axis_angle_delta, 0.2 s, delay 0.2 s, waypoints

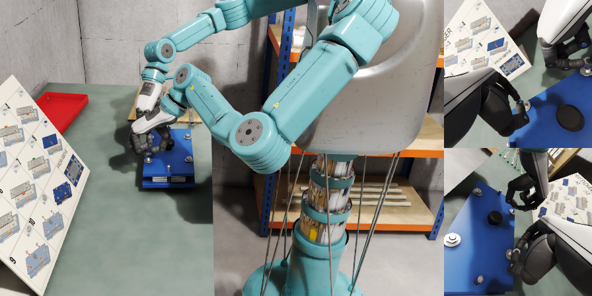R 518 50 73, 0 0 -100, 23 97 0, 1, tips 17 34 107, 19 55 107, 7 45 63. L 489 175 74, 0 0 -100, -93 -37 0, 2, tips 18 -34 106, 18 -58 108, 7 -45 63. Base. Camera 233 1105 635, 7 -87 -49, -99 -11 5

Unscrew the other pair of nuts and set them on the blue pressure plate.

right position: -0.3 -1.5 0.0; rotation: -0.28 0.01 -0.96 0.1; gripper: 0.0; thumb: 0.1 0.8 -0.4; index: 0.1 -0.6 -0.3; middle: 0.0 0.0 0.1
left position: -0.7 1.4 0.0; rotation: 0.03 0.02 -1.00 1.1; gripper: 0.0; thumb: 0.0 -0.6 -0.3; index: 0.2 0.7 -0.4; middle: 0.0 0.0 0.1
base: 0.0 0.1 0.0
